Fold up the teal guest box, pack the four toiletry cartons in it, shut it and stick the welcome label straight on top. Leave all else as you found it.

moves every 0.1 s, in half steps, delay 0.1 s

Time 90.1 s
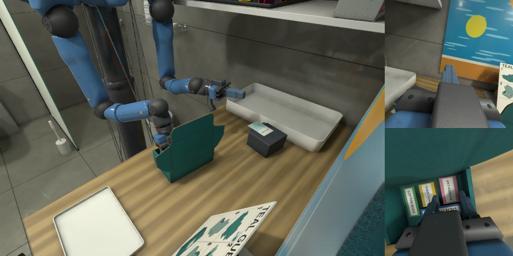C538 R481650394523591466417500444051e398620447 L548588419575486435434499425000e465622522

R481480528474500481500 L424498435500526500500
R483484523476500482500 L427498435500526500500
R482486521475500484500 L425498436501522498500
R483486523473500482500 L423500442501514498500
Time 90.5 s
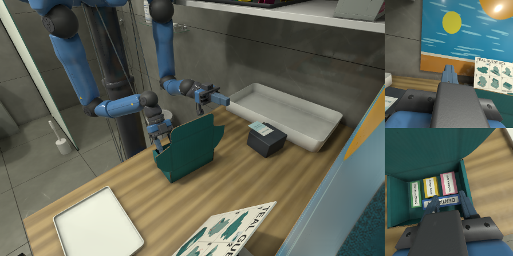C538 R476645401535578449417500444051e382622455 L531587405561486422421499439000e466622520

R483490523475500484500 L428504452500506500500
R488506514485500490500 L455508472
R496520505 L487512491
R501516498
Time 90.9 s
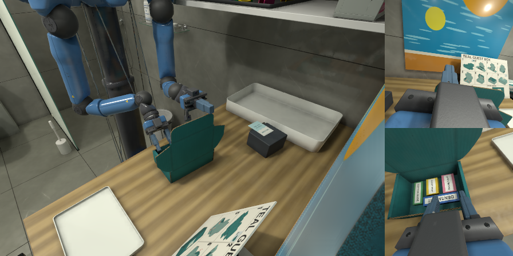C538 R472644405543564436417500444051e370621457 L516588395556486418417500444000e467622516

R503506500 L504504501
hold
hold
hold
